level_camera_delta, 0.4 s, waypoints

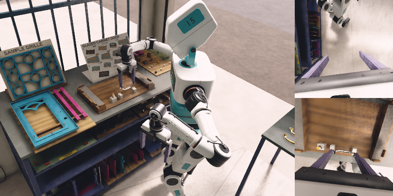R -98 1008 1457, 1 100 1, 77 -1 64, 93. L 73 956 803, 0 100 0, 80 0 -60, 128. Base. Camera 1123, 3 61 79, 100 -4 0

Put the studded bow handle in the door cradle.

R500530498499499502490 L501499500 B499500500
